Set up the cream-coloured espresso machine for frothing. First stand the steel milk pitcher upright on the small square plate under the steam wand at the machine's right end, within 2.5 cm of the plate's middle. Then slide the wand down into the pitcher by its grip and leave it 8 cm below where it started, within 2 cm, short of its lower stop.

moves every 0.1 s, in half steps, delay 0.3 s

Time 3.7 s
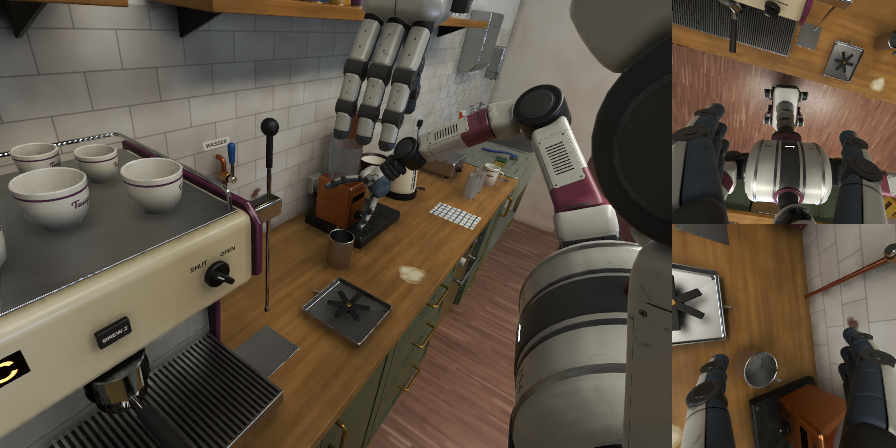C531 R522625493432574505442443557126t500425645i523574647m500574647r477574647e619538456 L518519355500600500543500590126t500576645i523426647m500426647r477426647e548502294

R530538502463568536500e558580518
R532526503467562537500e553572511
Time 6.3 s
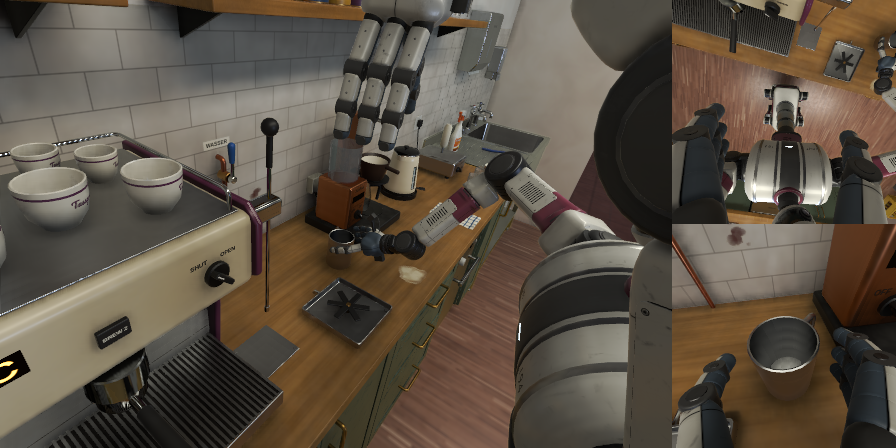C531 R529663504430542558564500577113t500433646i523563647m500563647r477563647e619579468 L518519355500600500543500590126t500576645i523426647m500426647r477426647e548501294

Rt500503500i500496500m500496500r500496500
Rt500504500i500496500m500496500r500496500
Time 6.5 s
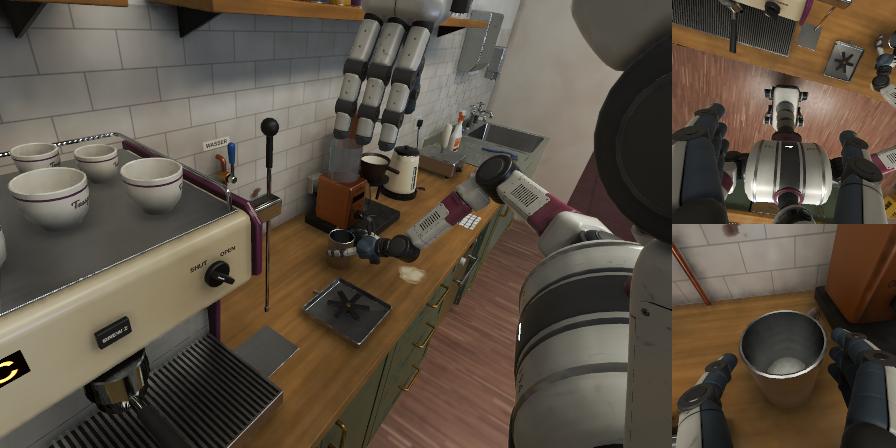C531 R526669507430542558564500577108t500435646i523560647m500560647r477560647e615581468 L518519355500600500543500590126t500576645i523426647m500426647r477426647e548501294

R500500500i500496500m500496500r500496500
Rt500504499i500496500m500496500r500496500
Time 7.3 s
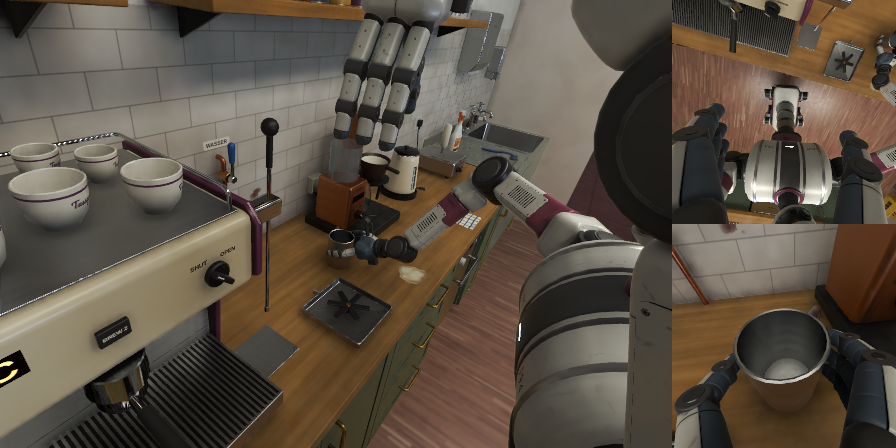C531 R525670507430542558564500577091t500443645i523551647m500551647r477551647e614582468 L518519355500600500543500590126t500576645i523426647m500426647r477426647e548501294

Rt500505500i500495500m500496500r500496500
Rt500504500m500495500r500495500
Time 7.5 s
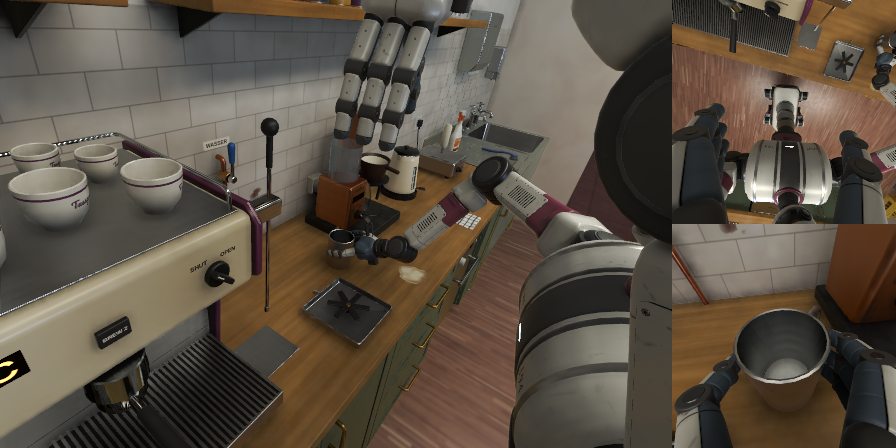C531 R525670507430542558564500577087t500445645i523549647m500549647r477549647e614582468 L518519355500600500543500590126t500576645i523426647m500426647r477426647e548501294

Rt500499500i500501500m500500499
Rt500503500i500499500m500499500r500499500
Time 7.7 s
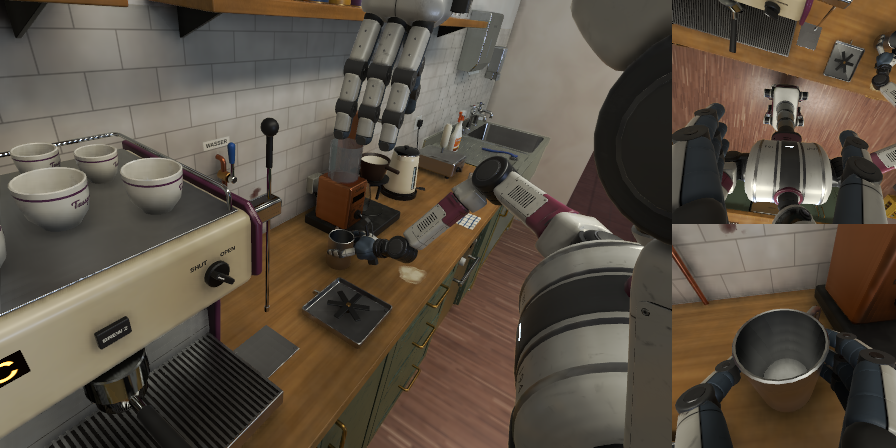C531 R525670507430542558564500577082t500447645i523548647m500547647r477547647e614582468 L518519355500600500543500590126t500576645i523426647m500426647r477426647e548501294

Rt500513500i500494500m500495500r500496500
Rt500522499i500489500m500490500r500491500
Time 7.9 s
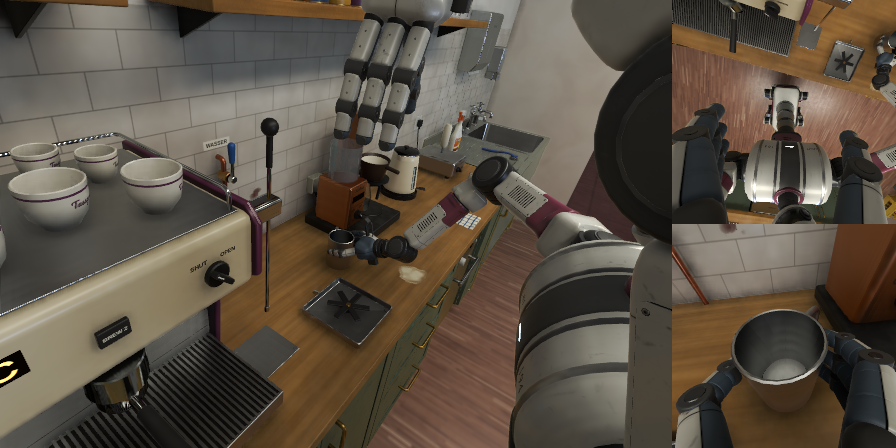C531 R525670507430542558564500577080t500448645i523546647m500546647r477545647e614582468 L518519355500600500543500590126t500576645i523426647m500426647r477426647e548501294

Rt500525498i500488499m500488499r500489499
R500498500t500525497i500486499m500486499r500487499
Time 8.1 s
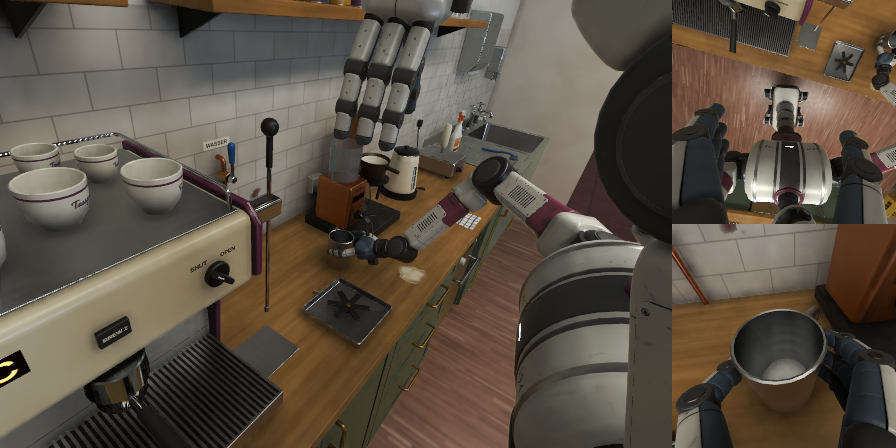C531 R525670507430542558564500577081t500448645i523547647m500546646r477545647e614582468 L518519355500600500543500590126t500576645i523426647m500426647r477426647e548501294

R500488500r500486499
R500472500
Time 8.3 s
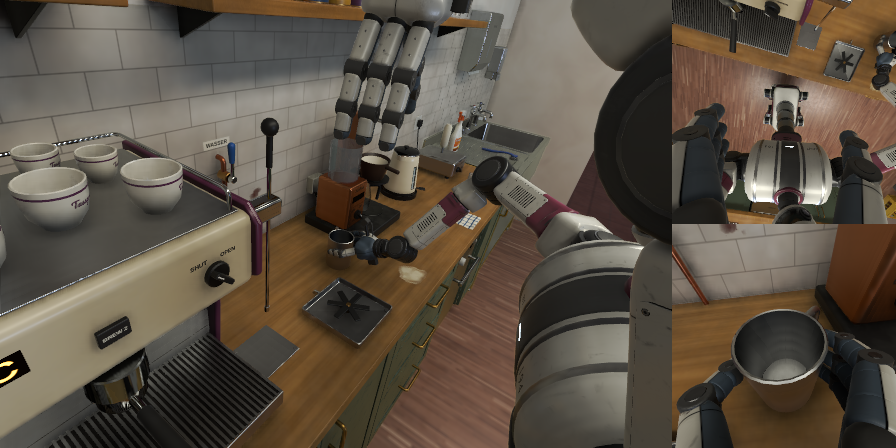C531 R525670507430542558564500577078t500450645i523546647m500545647r477545647e614582468 L518519355500600500543500590126t500576645i523426647m500426647r477426647e548501294

R498452492500498500500
R492438481500494500500
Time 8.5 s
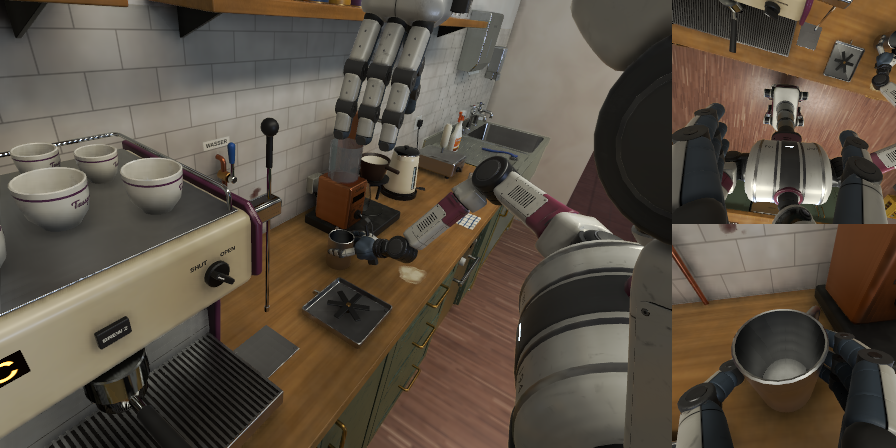C531 R525670507430542558564500577077t500451645i523546647m500545647r477545647e614582468 L518519355500600500543500590126t500576645i523426647m500426647r477426647e548501294

R480448454500486500500
R466466429500480500500
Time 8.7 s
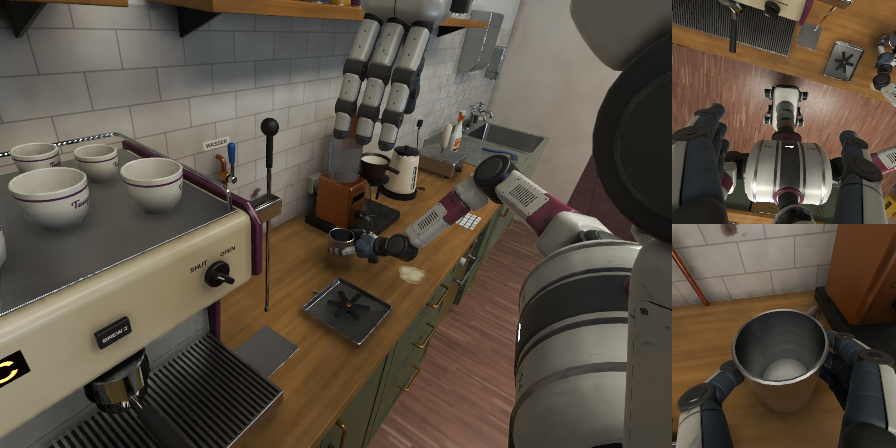C531 R525667507430542558564500577077t500451645i523546647m500545647r477545647e615580468 L518519355500600500543500590126t500576645i523426647m500426647r477426647e548501294

R459486410500474500500
R454494403500472500500
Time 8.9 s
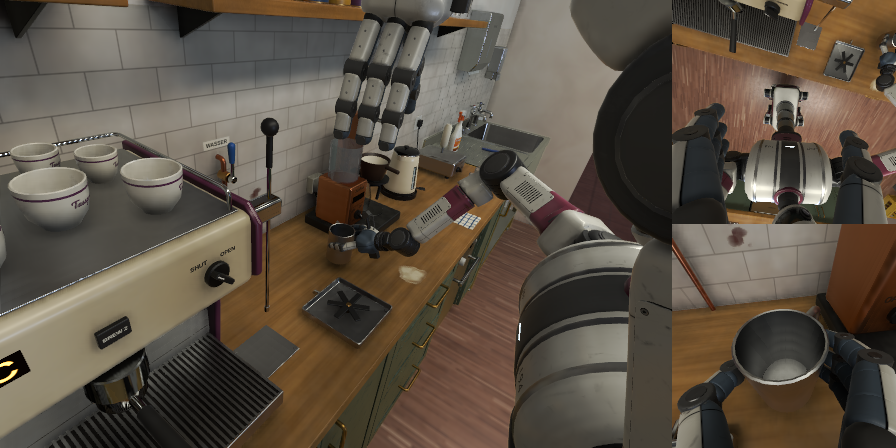C531 R524661505429542557562500578077t500451645i523546647m500545647r477545647e618577468 L518519355500600500543500590126t500576645i523426647m500426647r477426647e548501294

R455500399500472500500
R455500399501474502500
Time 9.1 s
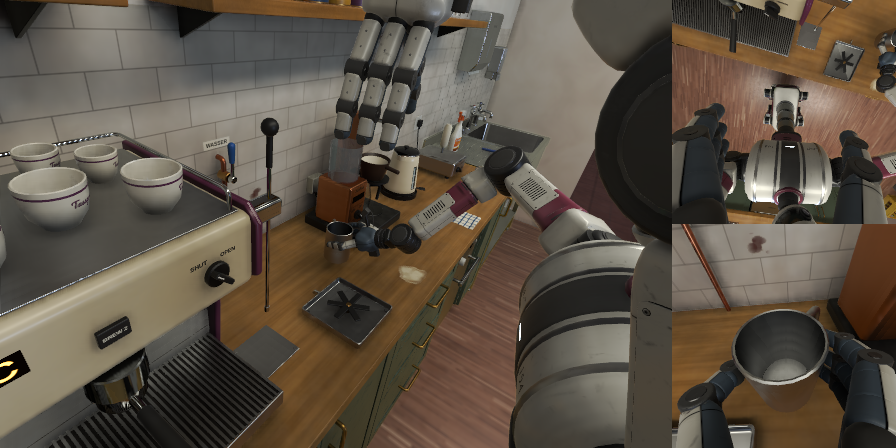C531 R522658500427543553559500581077t500451645i523546647m500545647r477545647e619574468 L518519355500600500543500590126t500576645i523426647m500426647r477426647e548501294

R456500401501472502500
R454498403500472500500
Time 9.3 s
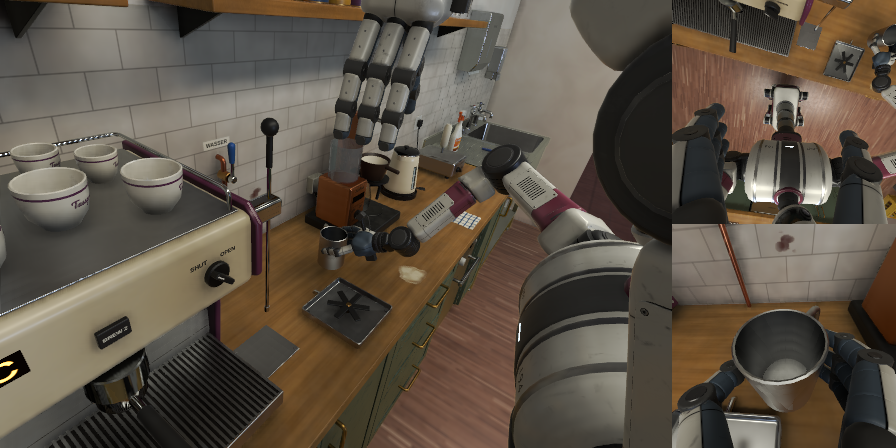C531 R516657488421543544548500587077t500451645i523546647m500545647r477545647e616574468 L518519355500600500543500590126t500576645i523426647m500426647r477426647e548501294

R454498401500472500500
R456498401500472500500
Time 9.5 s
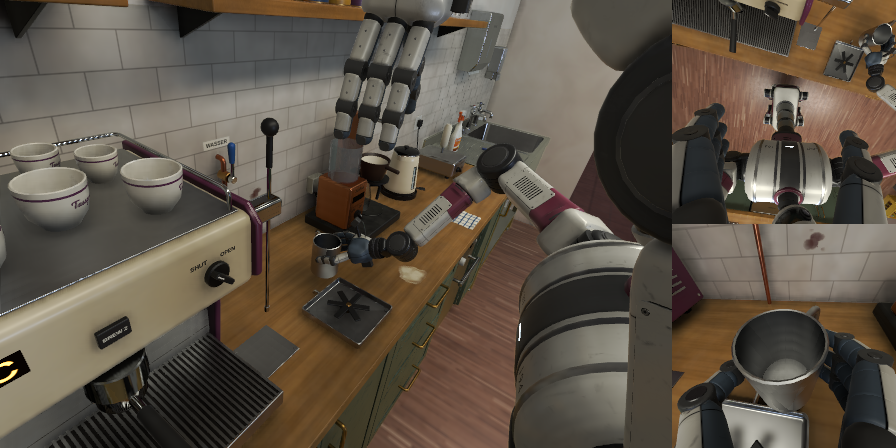C531 R512657480418542538542500591077t500451645i523546647m500545647r477545647e612574467 L518519355500600500543500590126t500576645i523426647m500426647r477426647e548501294

R457500404498474501500
R459500410498476501500
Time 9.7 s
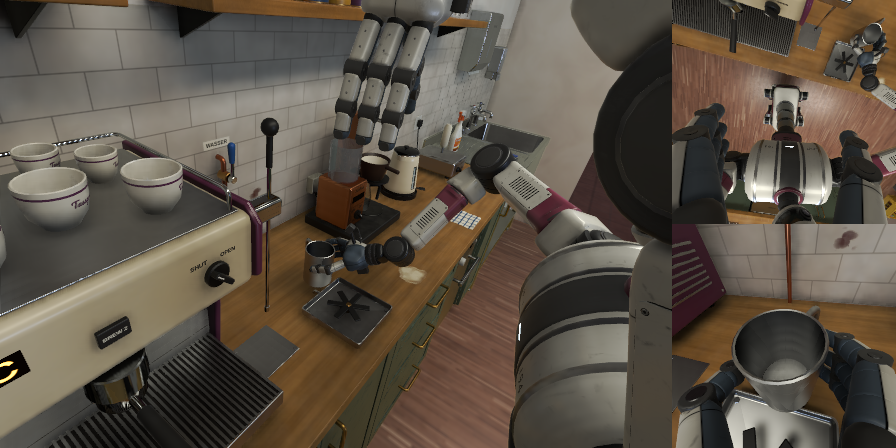C531 R506657467414542528530500595077t500451645i523546647m500545647r477545647e608574466 L518519355500600500543500590126t500576645i523426647m500426647r477426647e548501294

R467500424500478500500
R473498437500482500500
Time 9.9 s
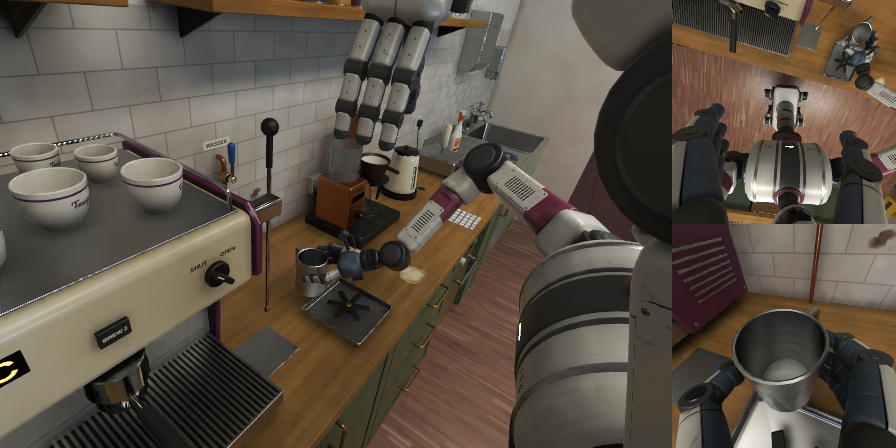C531 R502657459412542521523499597077t500451645i523546647m500545647r477545647e603573465 L518519355500600500543500590126t500576645i523426647m500426647r477426647e548501294

R480498454500486500500
R486500469500490500500
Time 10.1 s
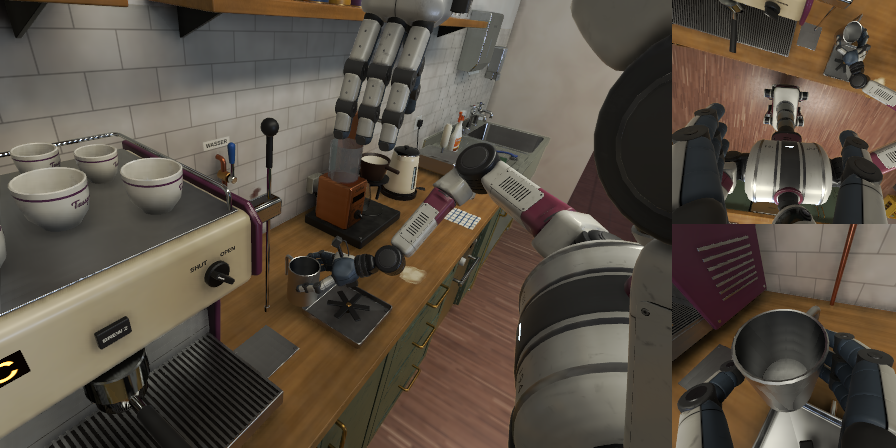C531 R497657446410542511512500599077t500451645i523546647m500545647r477545647e598574464 L518519355500600500543500590126t500576645i523426647m500426647r477426647e548501294

R494500485
hold
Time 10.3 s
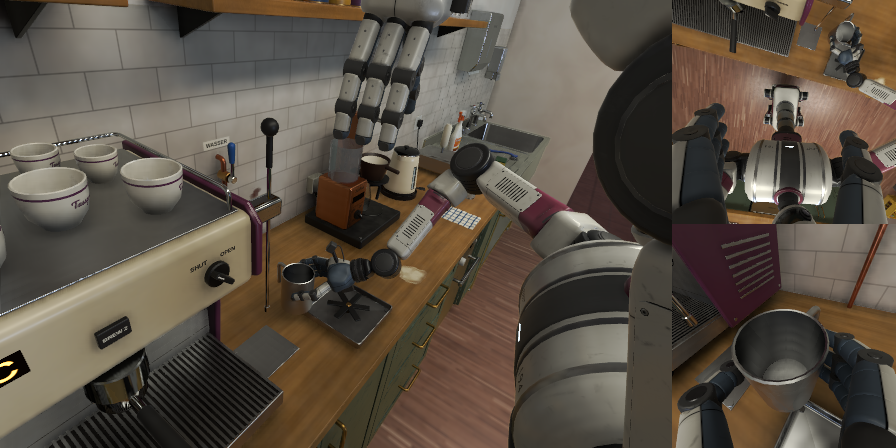C531 R494657439409542505506500600077t500451645i523546647m500545647r477545647e594574463 L518519355500600500543500590126t500576645i523426647m500426647r477426647e548501294

R500498500
hold
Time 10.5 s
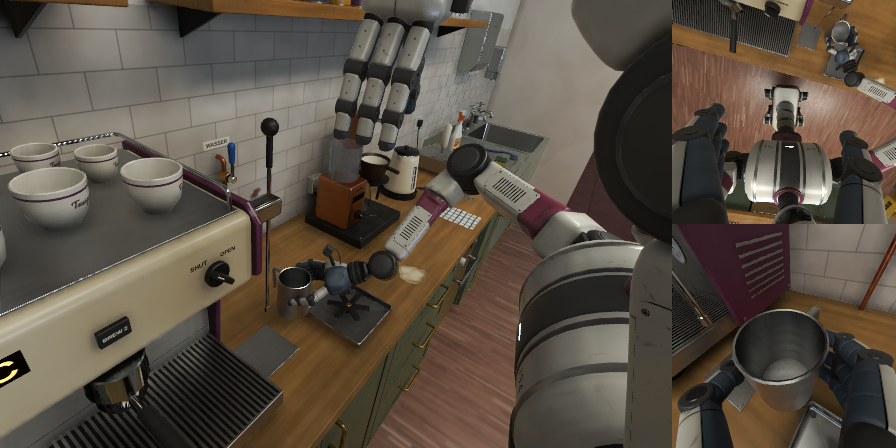C531 R492657435409542502502500600077t500451645i523546647m500545647r477545647e592574462 L518519355500600500543500590126t500576645i523426647m500426647r477426647e548501294

hold
R495506491
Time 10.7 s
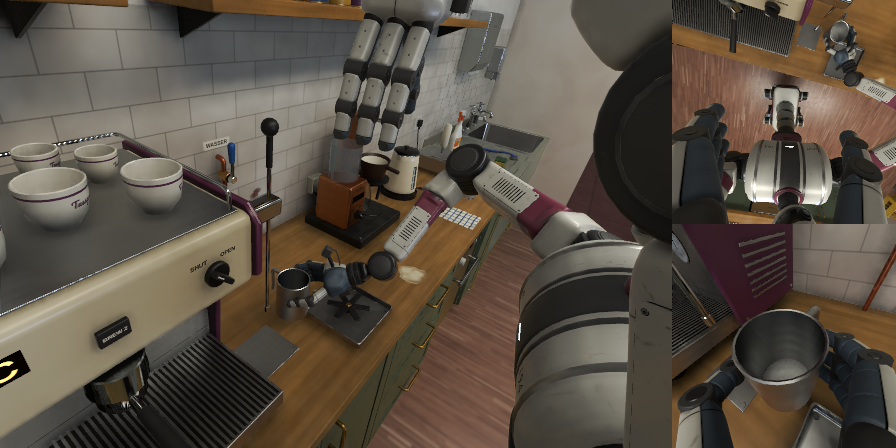C531 R492657435409542501501500600077t500451645i523546647m500545647r477545647e591574462 L518519355500600500543500590126t500576645i523426647m500426647r477426647e548501294

R490516480
R484528467
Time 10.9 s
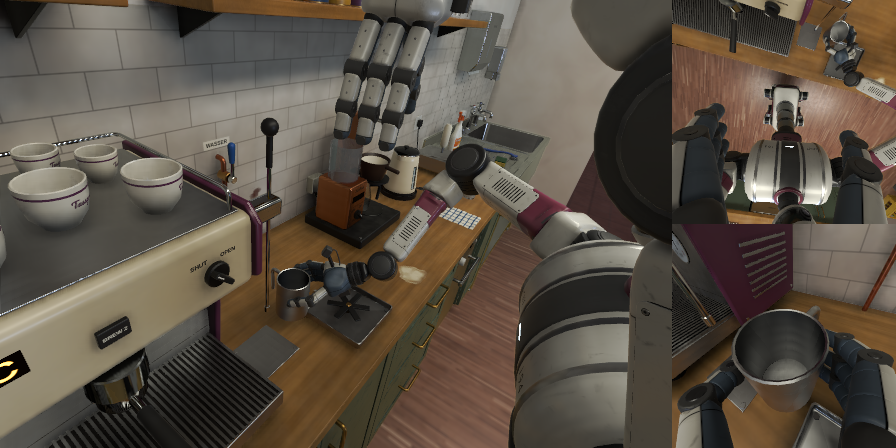C531 R492657435409542501501500600077t500451645i523546647m500545647r477545647e591574462 L518519355500600500543500590126t500576645i523426647m500426647r477426647e548501294

R479536458
R476534449
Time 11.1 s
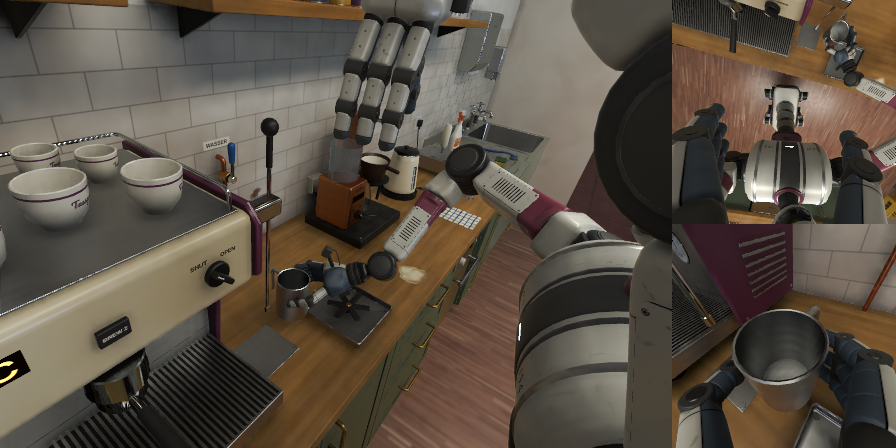C531 R491657434409542501501500600077t500451645i523546647m500545647r477545647e591574461 L518519355500600500543500590126t500576645i523426647m500426647r477426647e548501294

R475526445
R475514445
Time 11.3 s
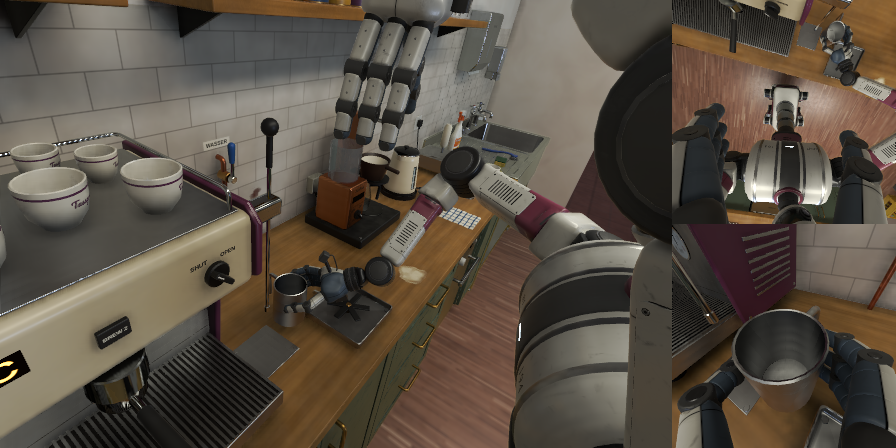C531 R490659432409542501501500600077t500451645i523546647m500545647r477545647e587576460 L518519355500600500543500590126t500576645i523426647m500426647r477426647e548501294

R475508445
R476504447
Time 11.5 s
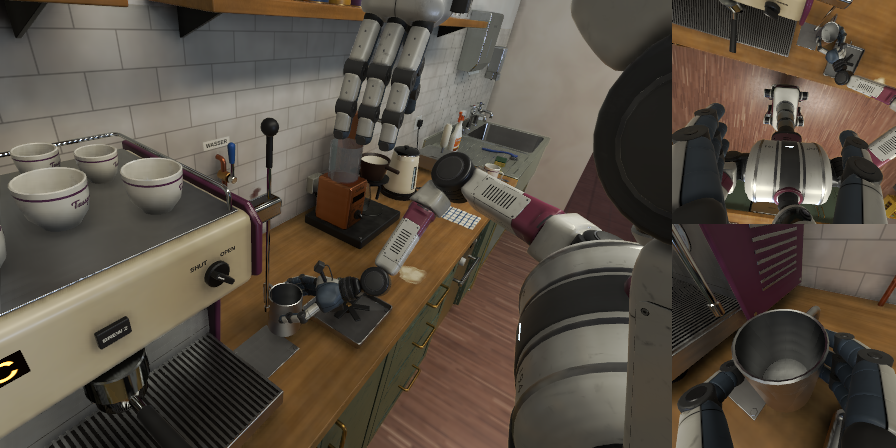C531 R487664426409542501501500600077t500451645i523546647m500545647r477545647e582579457 L518519355500600500543500590126t500576645i523426647m500426647r477426647e548501294

R477506451
R486512467
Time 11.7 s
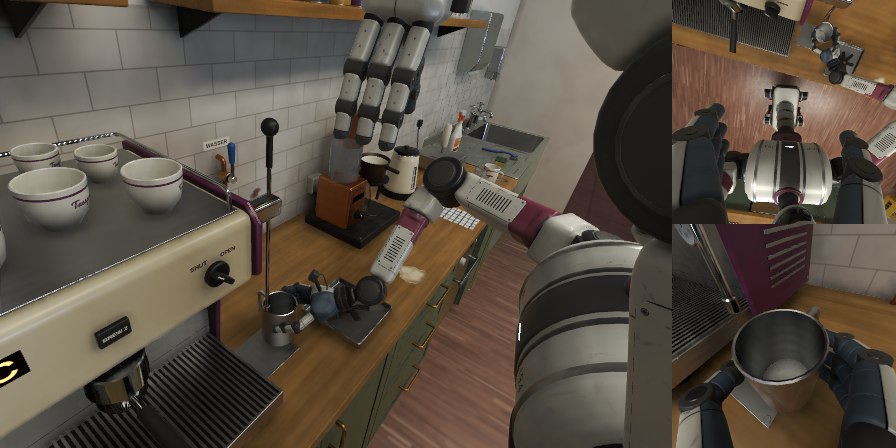C531 R484666420409542501501500600077t500451645i523546647m500545647r477545647e576581454 L518519355500600500543500590126t500576645i523426647m500426647r477426647e548501294

R495518485
R499512496
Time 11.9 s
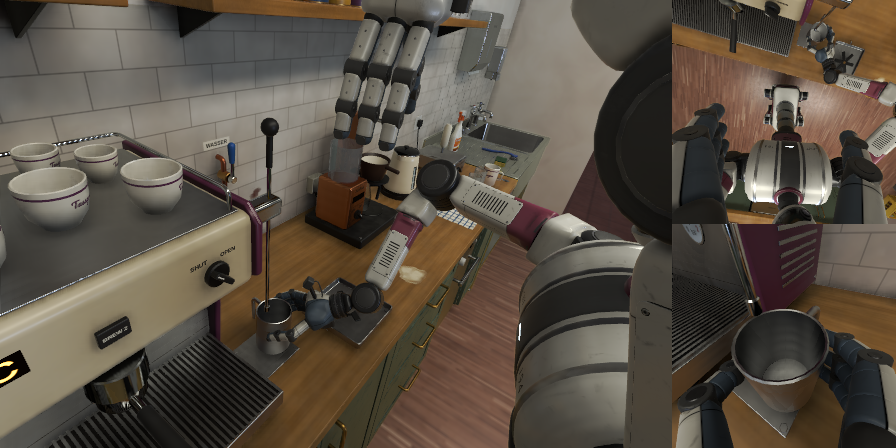C531 R482666414409542501501500600077t500451645i523546647m500545647r477545647e572582451 L518519355500600500543500590126t500576645i523426647m500426647r477426647e548501294

hold
hold
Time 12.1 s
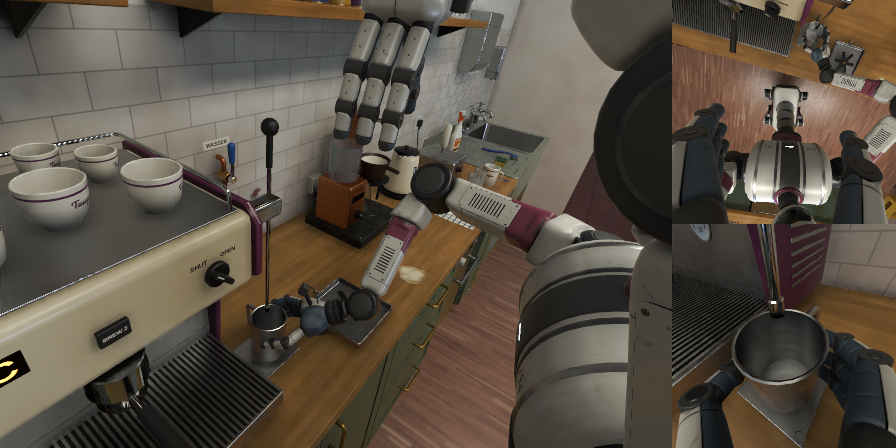C531 R480668410409542501501500600077t500451645i523546647m500545647r477545647e569583448 L518519355500600500543500590126t500576645i523426647m500426647r477426647e548501294

hold
Rt500512500i500493500m500493500r500493500
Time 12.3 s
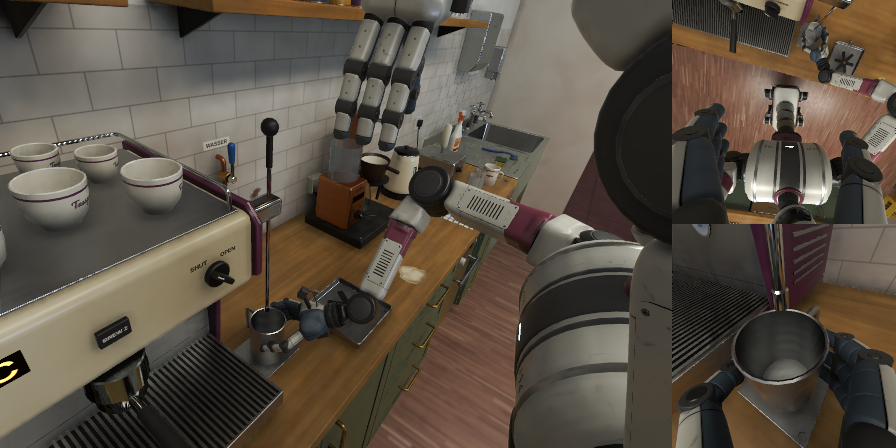C531 R480669410409542501501500600077t500451645i523546647m500545647r477545647e568585448 L518519355500600500543500590126t500576645i523426647m500426647r477426647e548501294

Rt500500501i500500501m500500501r500500501
Rt500499500i500502500m500502500r500502500
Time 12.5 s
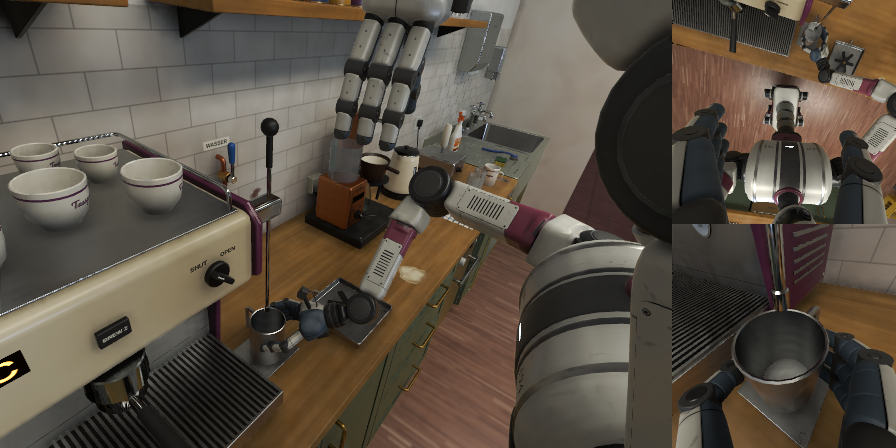C531 R479669410409542501501500600077t500451645i523546647m500545647r477545647e568585447 L518519355500600500543500590126t500576645i523426647m500426647r477426647e548501294

Rt500498500i500503500m500503500r500503500
Rt500497500i500504500m500504500r500504500
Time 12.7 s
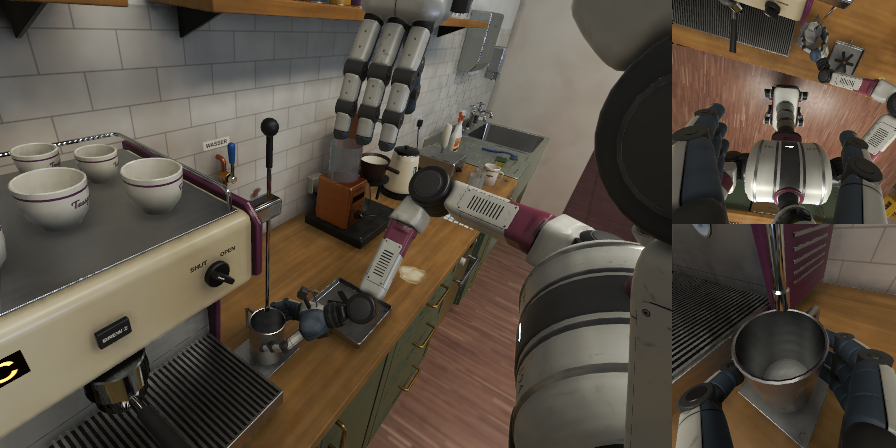C531 R479669410409542501501500600077t500451645i523546647m500545647r477545647e568585447 L518519355500600500543500590126t500576645i523426647m500426647r477426647e548501294

Rt500493500i500507500m500508500r500508500
Rt500485500i500514500m500515500r500515500
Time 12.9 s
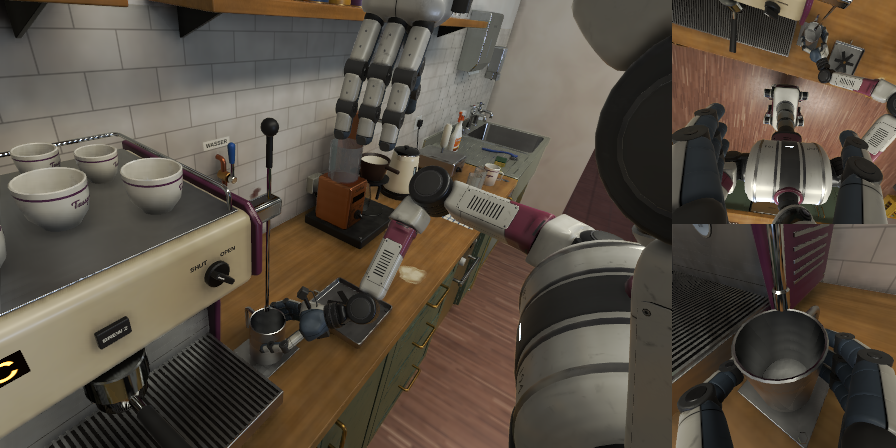C531 R480669410409542501501500600080t500449645i523547647m500547647r477546647e568585447 L518519355500600500543500590126t500576645i523426647m500426647r477426647e548501294

Rt500487500
Ri500508499r500509499
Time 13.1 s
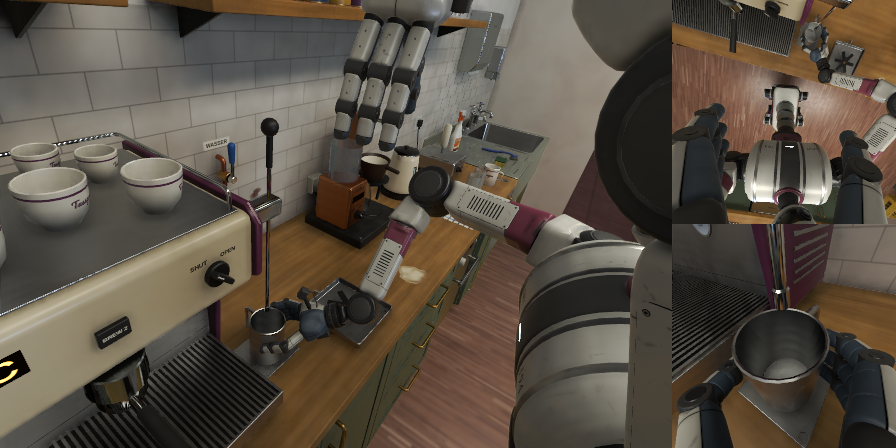C531 R480669410409542501501500600082t500449645i523548647m500548647r477547647e568585447 L518519355500600500543500590126t500576645i523426647m500426647r477426647e548501294

Rt500497499i500503499
hold
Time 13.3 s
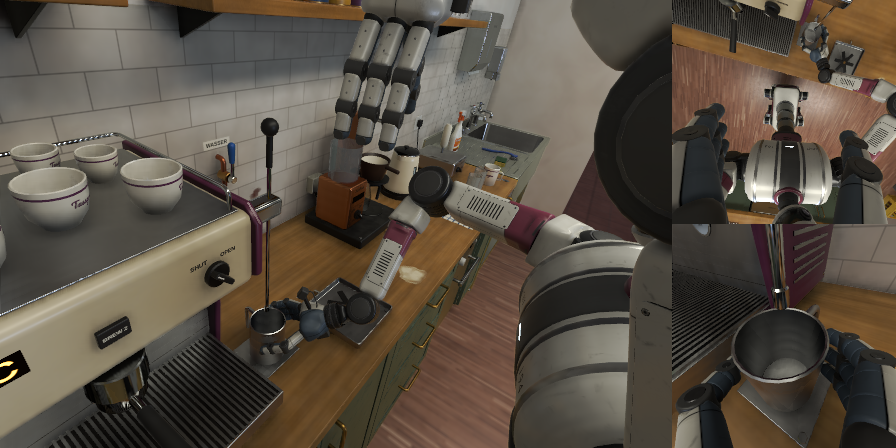C531 R480669410409542501501500600094t500443645i523555647m500555647r477554647e568585447 L518519355500600500543500590126t500576645i523426647m500426647r477426647e548501294

hold
hold
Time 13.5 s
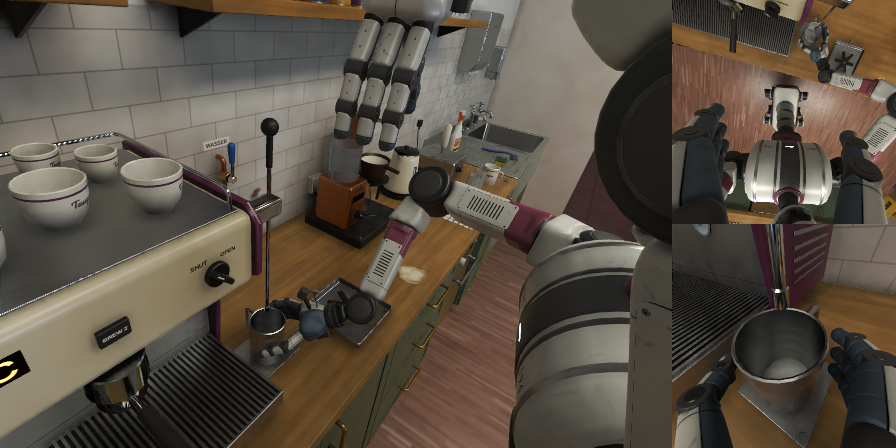C531 R480669410409542501501500600109t500436645i523562647m500562647r477562647e568585447 L518519355500600500543500590126t500576645i523426647m500426647r477426647e548501294

hold
hold
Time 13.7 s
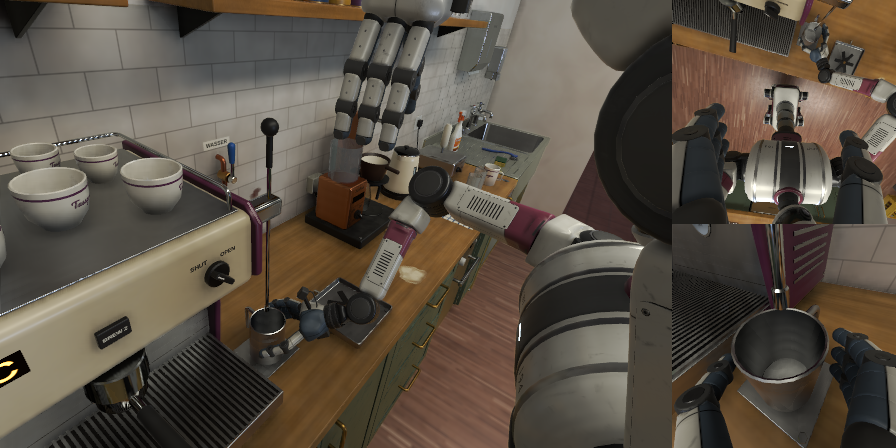C531 R480669410409542501501500600110t500436645i523562647m500563647r477563647e568585447 L518519355500600500543500590126t500576645i523426647m500426647r477426647e548501294

hold
R513494500t500511500i500491500m500493499r500491500
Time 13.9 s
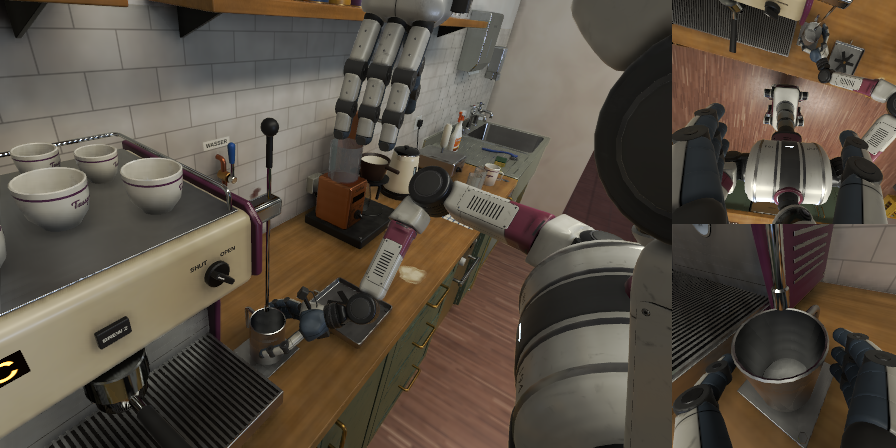C531 R480669410409542501501500600110t500436645i523563647m500563647r477563647e568585447 L518519355500600500543500590126t500576645i523426647m500426647r477426647e548501294

R529486500t500515500i500488500m500489499r500488500
R550474500t500513500i500488500m500489500r500488500
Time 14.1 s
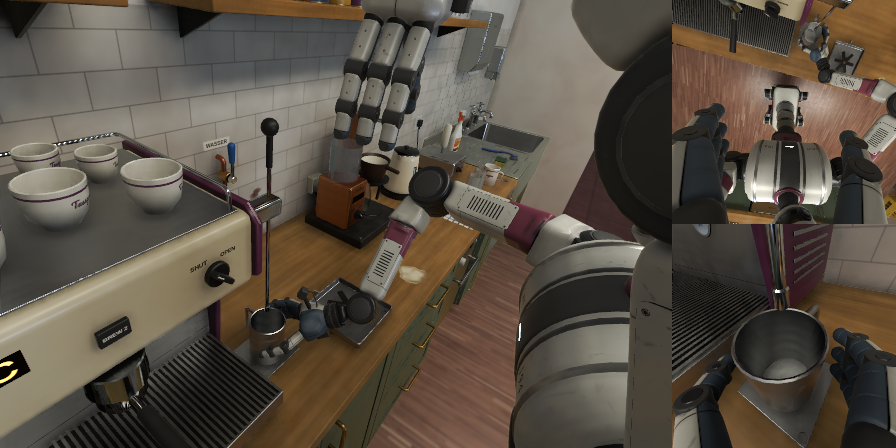C531 R480669410409542501501500600110t500435645i523563647m500563647r477563647e568585447 L518519355500600500543500590126t500576645i523426647m500426647r477426647e548501294

R565462501i500488500m500488500r500488500
R575448500i500488500m500487500r500488500
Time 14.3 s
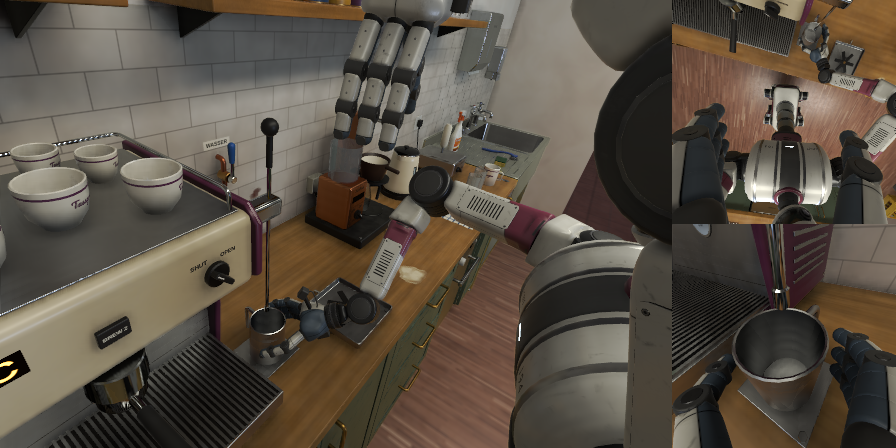C531 R480669410409542501501500600107t500437645i523561647m500562647r477562647e569584448 L518519355500600500543500590126t500576645i523426647m500426647r477426647e548501294

R575436499t500503500i500495500m500495500r500495500
R560418499499500504500t500506500i500495500m500495500r500495500
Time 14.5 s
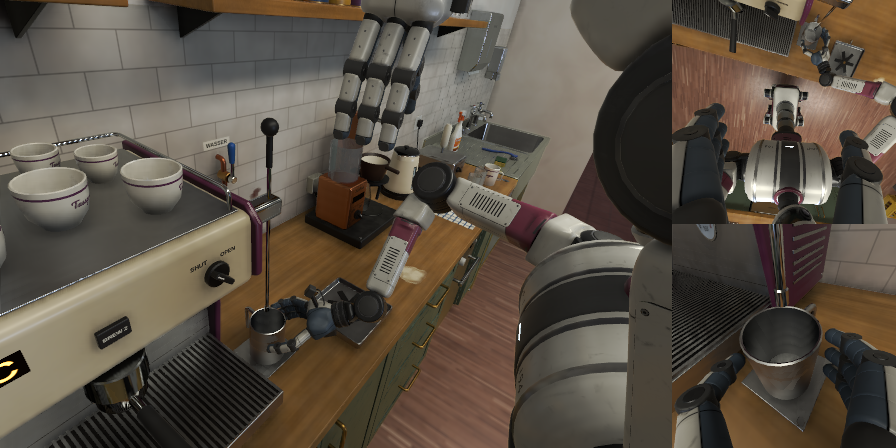C531 R485666410409542501501500600089t500447645i523553646m500554646r477553647e571582450 L518519355500600500543500590126t500576645i523426647m500426647r477426647e548501294

R542404500500502506500t500508500m500497500
R519392501500502508500t500502500i500496500m500496500r500496500
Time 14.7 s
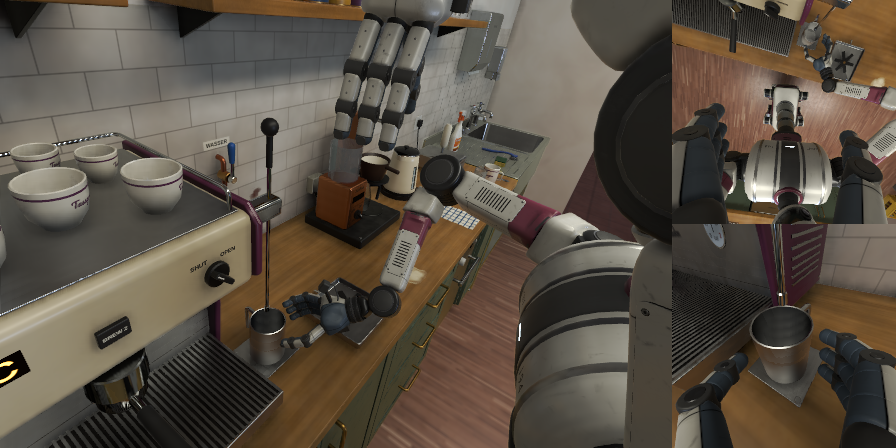C531 R493661410409542501501500600081t500449645i523546647m500547646r477546647e576578454 L518519355500600500543500590126t500576645i523426647m500426647r477426647e548501294

R502388499500502508500t500501500i500499500m500498500r500498500
R493386498500502508500t500503500
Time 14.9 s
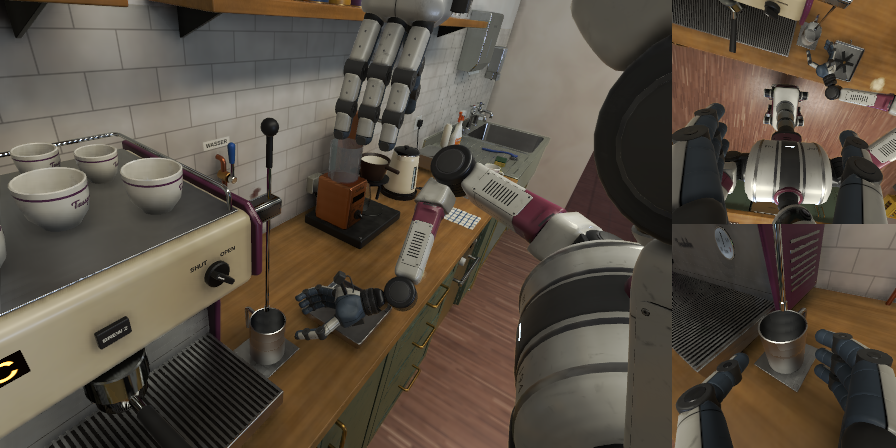C531 R500653409409541501501500600077t500450645i523543647m500544646r477544647e582572457 L518519355500600500543500590126t500576645i523426647m500426647r477426647e548501294

R491386498500500508500t500509500i500496500m500496500r500496500
R492386500500500508500t500503500i500501500m500499500r500501500
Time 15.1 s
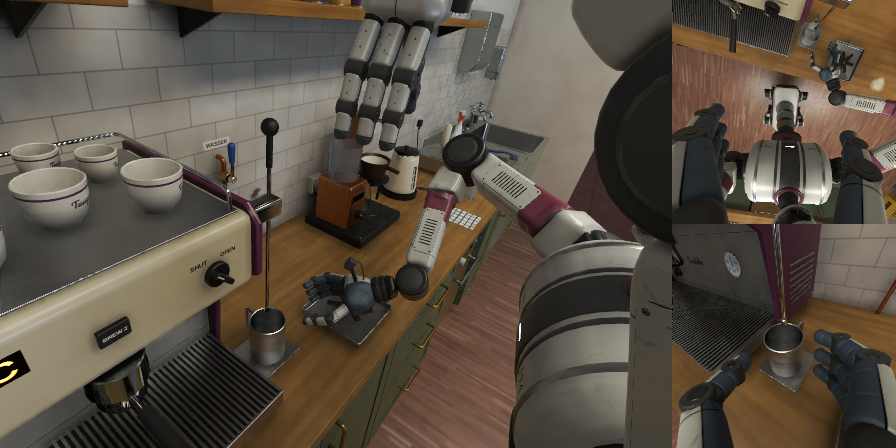C531 R503642410408539502502500600070t500454645i523541647m500542646r477542647e587565458 L518519355500600500543500590126t500576645i523426647m500426647r477426647e548501294

R492386500500502508500t500506500i500497500m500497500r500497500
R491386498500502508500t500499500i500502500m500502500r500502500
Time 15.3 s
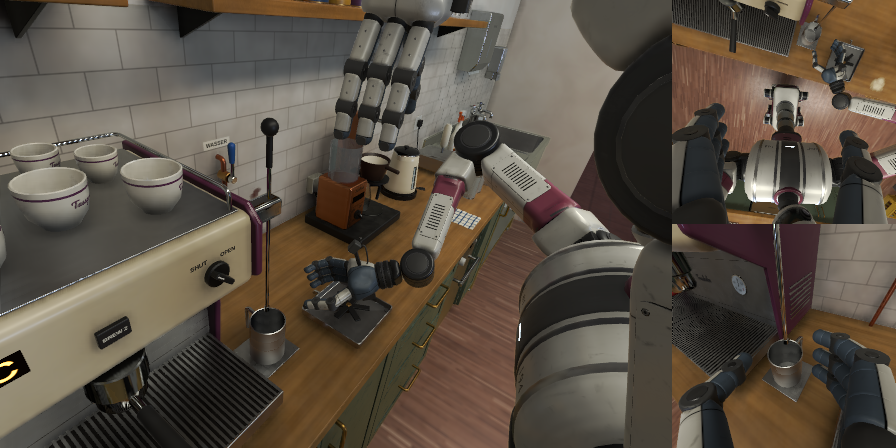C531 R502630409407536503503500600070t500454645i523541647m500541646r477541647e591558458 L518519355500600500543500590126t500576645i523426647m500426647r477426647e548501294

R491386498501502510500
R492386500501502510500m500502500
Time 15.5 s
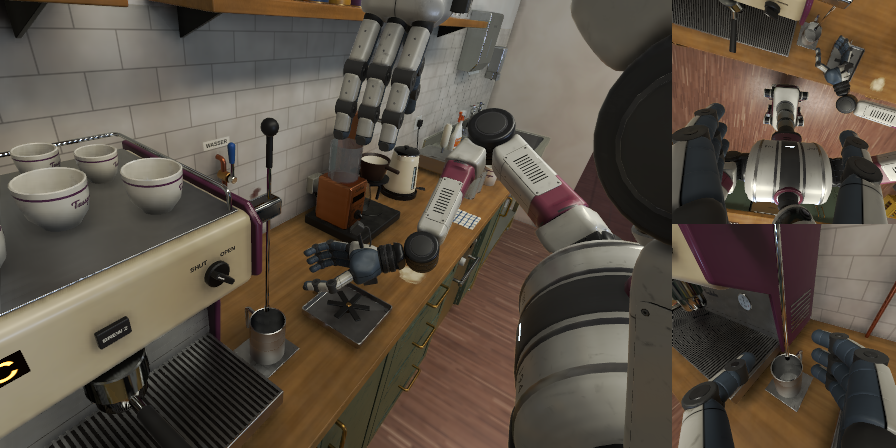C531 R501618410406533503503500600064t500458645i523539647m500539646r477539647e596550457 L518519355500600500543500590126t500576645i523426647m500426647r477426647e548501294

R492388500500502508500i500501500
R492386500500502508500
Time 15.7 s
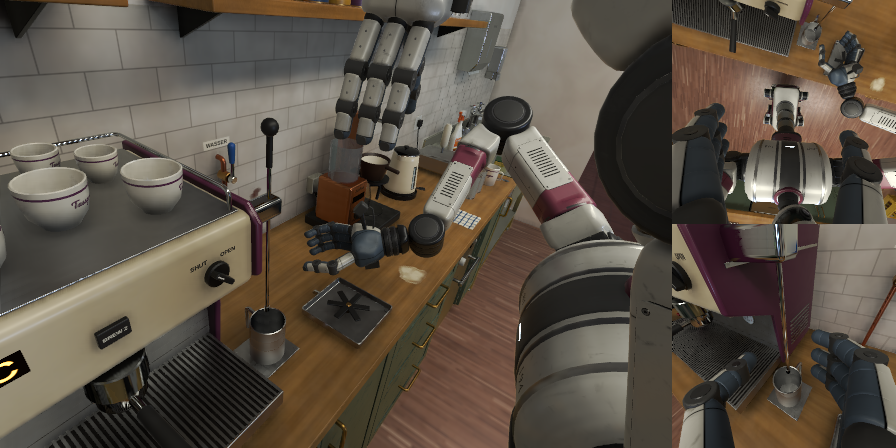C531 R500606409405531503504500600063t500459645i523539647m500539646r477539647e601543455 L518519355500600500543500590126t500576645i523426647m500426647r477426647e548501294

R491386498500502508500
R491386498500502508500
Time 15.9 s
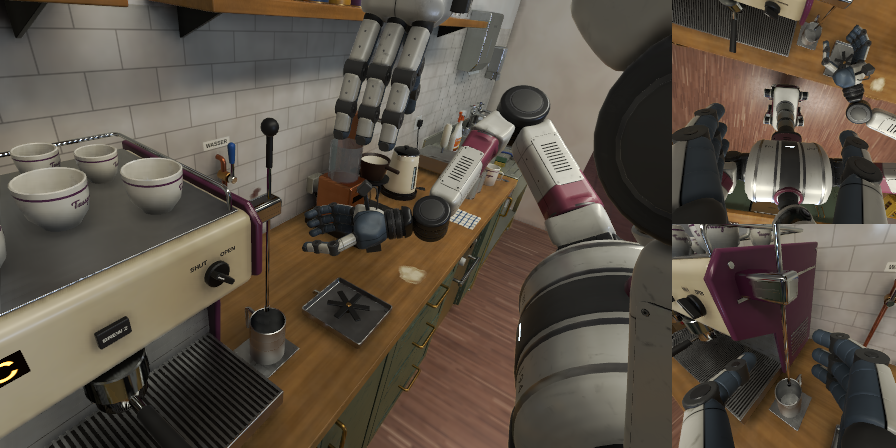C531 R500594409404527504504500600065t500458645i523541647m500541646r477541647e606536453 L518519355500600500543500590126t500576645i523426647m500426647r477426647e548501294

R492388500501502510500
R494392500500502508500e539466470
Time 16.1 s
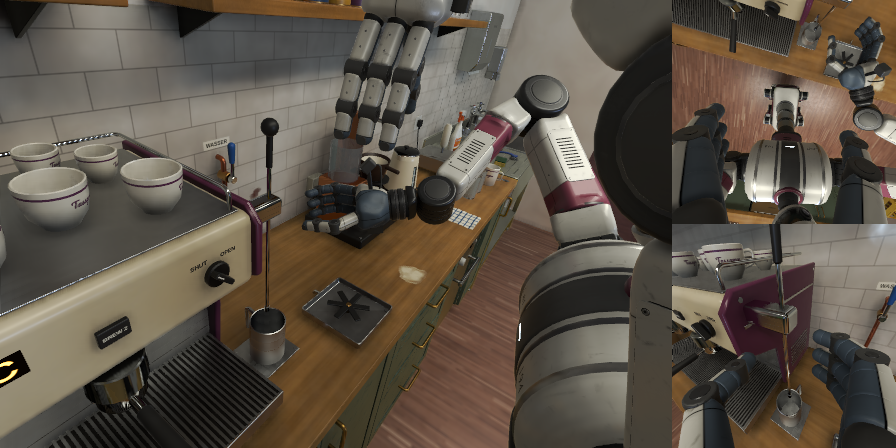C531 R499582410403525505505500600065t500458645i523541647m500541646r477541647e611530450 L518519355500600500543500590126t500576645i523426647m500426647r477426647e548501294

R494400500500502508500e530482483
R494414500500500506500e520498498
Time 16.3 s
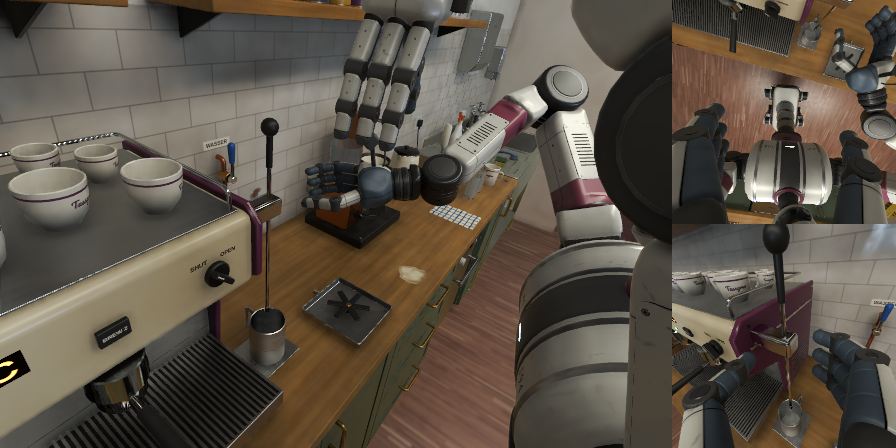C531 R498569409403522505506500600066t500458645i523541647m500541646r477541647e615525446 L518519355500600500543500590126t500576645i523426647m500426647r477426647e548501294

R494430500500500506500e511508509
R496450501e503508510
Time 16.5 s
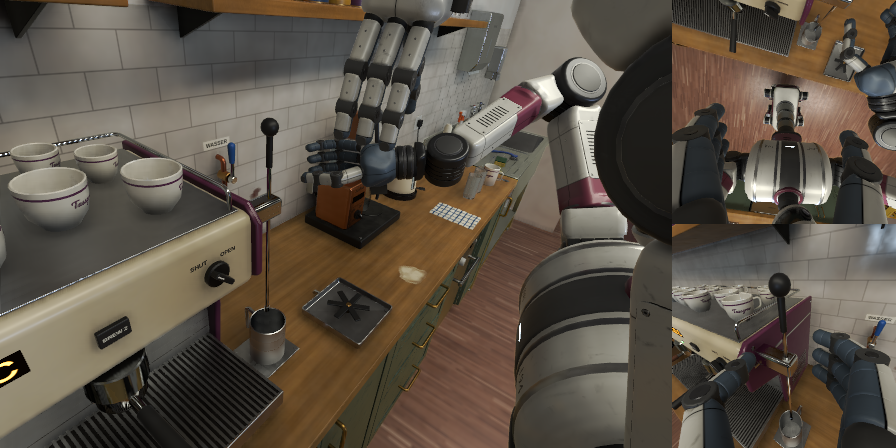C531 R497558409402519506506500600066t500458645i523541647m500541646r477541647e620521443 L518519355500600500543500590126t500576645i523426647m500426647r477426647e548502294

R498468501501502504500e502506506
R500484500e501502504
